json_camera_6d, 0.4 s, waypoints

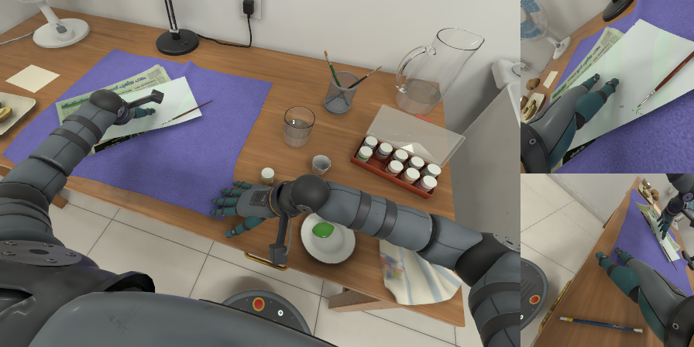R -10 118 559, 7 52 85, -93 -27 25, 49, tips 69 88 87, 35 146 93, 6 158 97, -23 148 93, -49 124 82. L -363 -126 716, -3 54 84, 44 76 -47, 49, tips 69 -88 87, 34 -146 93, 5 -157 98, -23 -148 93, -49 -124 82. Camera 1280, 0 -53 -85
{"right": {"position": [-0.010, 0.118, 0.559], "rotation": [-0.361, 0.807, -0.468, -0.930, -0.273, 0.247], "gripper": 0.049, "thumb": [0.069, 0.088, 0.087], "index": [0.035, 0.146, 0.093], "middle": [0.006, 0.158, 0.097], "ring": [-0.023, 0.148, 0.093], "little": [-0.049, 0.124, 0.082]}, "left": {"position": [-0.363, -0.126, 0.716], "rotation": [0.899, -0.354, 0.258, 0.437, 0.764, -0.475], "gripper": 0.049, "thumb": [0.069, -0.088, 0.087], "index": [0.034, -0.146, 0.093], "middle": [0.005, -0.157, 0.098], "ring": [-0.023, -0.148, 0.093], "little": [-0.049, -0.124, 0.082]}}

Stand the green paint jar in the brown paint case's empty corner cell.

{"right": {"position": [-0.009, 0.119, 0.560], "rotation": [-0.359, 0.806, -0.470, -0.929, -0.262, 0.260], "gripper": 0.046, "thumb": [0.068, 0.088, 0.087], "index": [0.034, 0.145, 0.094], "middle": [0.007, 0.151, 0.104], "ring": [-0.023, 0.148, 0.093], "little": [-0.049, 0.124, 0.082]}, "left": {"position": [-0.364, -0.125, 0.717], "rotation": [0.896, -0.359, 0.260, 0.443, 0.752, -0.488], "gripper": 0.048, "thumb": [0.068, -0.088, 0.087], "index": [0.034, -0.146, 0.093], "middle": [0.004, -0.155, 0.100], "ring": [-0.023, -0.148, 0.093], "little": [-0.049, -0.124, 0.082]}}
